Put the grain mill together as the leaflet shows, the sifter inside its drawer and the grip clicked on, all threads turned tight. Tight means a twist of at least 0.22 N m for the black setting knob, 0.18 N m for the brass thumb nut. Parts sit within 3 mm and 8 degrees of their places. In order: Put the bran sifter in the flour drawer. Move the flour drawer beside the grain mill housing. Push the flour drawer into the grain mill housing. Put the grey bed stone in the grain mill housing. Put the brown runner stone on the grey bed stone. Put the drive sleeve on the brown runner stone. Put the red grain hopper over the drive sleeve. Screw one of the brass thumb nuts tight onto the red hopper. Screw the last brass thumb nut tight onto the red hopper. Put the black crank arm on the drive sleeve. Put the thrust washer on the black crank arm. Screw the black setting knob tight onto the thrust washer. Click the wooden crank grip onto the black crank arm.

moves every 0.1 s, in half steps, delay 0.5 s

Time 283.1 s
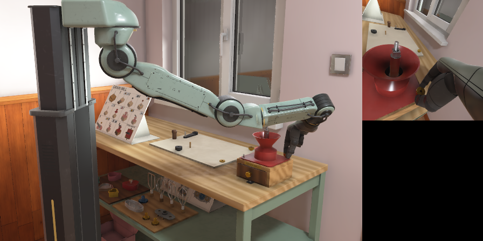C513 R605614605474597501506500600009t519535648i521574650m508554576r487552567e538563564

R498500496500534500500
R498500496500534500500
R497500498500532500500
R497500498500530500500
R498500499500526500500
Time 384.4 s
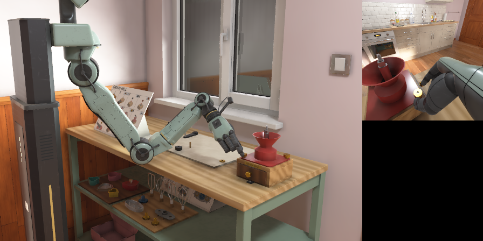C513 R556610607560580495492499400023t519528648i519588651m508552589r487548580e454621628

Rt500501501
Rt500495502i499507502
Rt500481503i499521501
Rt500468500i500531497
Rt500467497i501529494
Rt500478497
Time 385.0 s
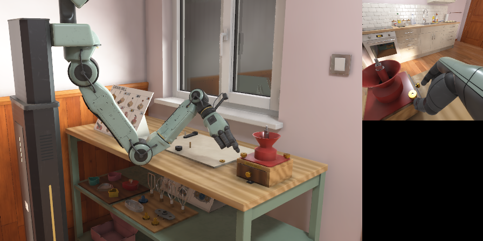C513 R553608607559580496494500400023t519528648i519588651m508552589r487548580e454621628

hold
Ri500501500
hold
hold
hold
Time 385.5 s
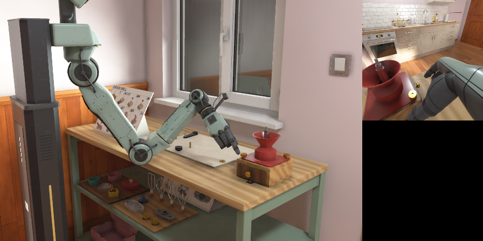C513 R553608607559580496494500400079t519490648i519625648m508553589r487548580e454621628

hold
Rt500499500
Ri500499501
hold
hold
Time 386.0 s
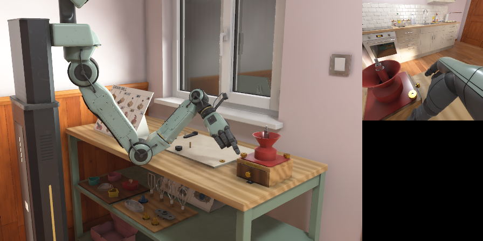C513 R553608607559580496494500400082t519488648i519626648m508553589r487548580e454621628

R500488516496490499500t500503501i500498501
R501474535492478498500t500506501i500496501
R500466549490472500500t500509501i500493501
R498462557488468499500t500510500i500491500
R500462558488466497500t500510500i500491500
